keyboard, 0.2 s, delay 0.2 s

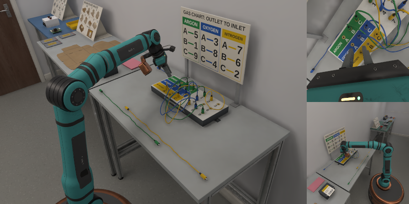R 30 692 1250, 39 92 -1, -6 1 -100, 26. Base. Camera 1717, -5 57 82, 100 8 0

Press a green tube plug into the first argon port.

> a50 w11 i2 e6 j8
